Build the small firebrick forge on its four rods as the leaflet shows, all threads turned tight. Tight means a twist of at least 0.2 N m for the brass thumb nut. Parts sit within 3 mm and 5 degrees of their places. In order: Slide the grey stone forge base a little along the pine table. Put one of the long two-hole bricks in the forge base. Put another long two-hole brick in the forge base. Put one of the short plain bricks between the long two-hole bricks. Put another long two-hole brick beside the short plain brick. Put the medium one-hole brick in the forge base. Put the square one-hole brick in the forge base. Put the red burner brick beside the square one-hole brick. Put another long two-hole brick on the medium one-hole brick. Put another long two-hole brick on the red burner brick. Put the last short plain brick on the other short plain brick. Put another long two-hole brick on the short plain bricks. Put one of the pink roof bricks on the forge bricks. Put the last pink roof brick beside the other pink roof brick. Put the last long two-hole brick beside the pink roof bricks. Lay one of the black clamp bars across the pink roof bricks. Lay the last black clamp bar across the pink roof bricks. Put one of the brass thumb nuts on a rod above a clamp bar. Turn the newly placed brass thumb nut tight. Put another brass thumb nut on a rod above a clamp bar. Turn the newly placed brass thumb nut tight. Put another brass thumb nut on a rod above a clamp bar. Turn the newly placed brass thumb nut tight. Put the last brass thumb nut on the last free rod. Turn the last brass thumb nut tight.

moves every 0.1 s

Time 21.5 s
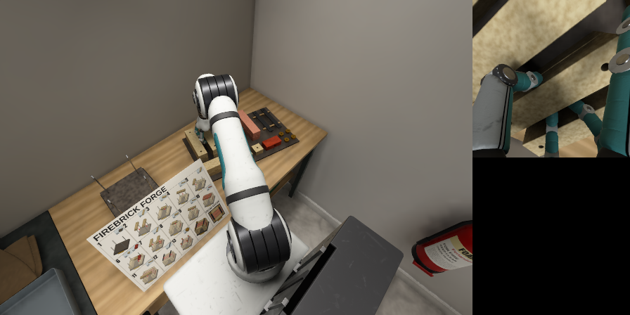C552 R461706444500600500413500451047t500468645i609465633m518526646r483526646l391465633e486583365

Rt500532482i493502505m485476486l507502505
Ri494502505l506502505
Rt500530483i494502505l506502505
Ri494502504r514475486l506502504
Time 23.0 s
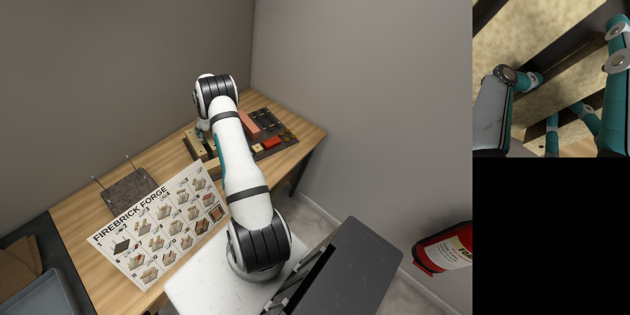C552 R461705444500600500413500451047t500469645i601465638m517526646r483526646l397465637e486583365

Ri516495487l486496488
Ri512496489m487475486l490497491
Ri503499497l498499498
Ri498501502l500500499
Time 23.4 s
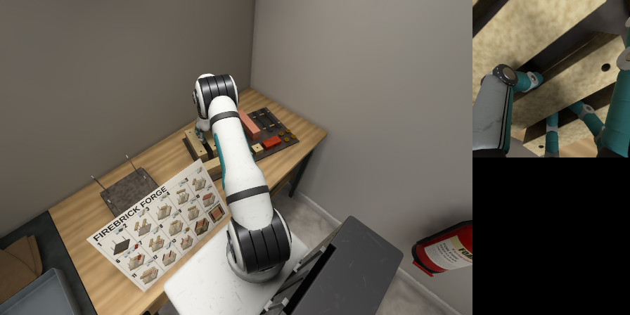C552 R461705444500600500413500451047t500469645i614462628m517526646r483526646l388462629e486583365

Rl502501501
hold
hold
hold
R499483498
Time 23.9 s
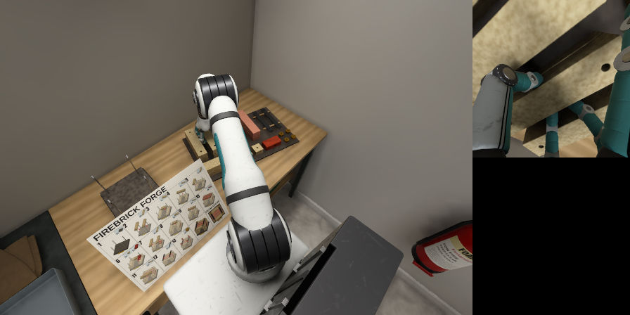C552 R461705444500600500413500451047t500469645i611463630m517526646r483526646l390463630e486583365

R496468495
R488457488500499500500
R480456479500498500500
R471462472500498500500
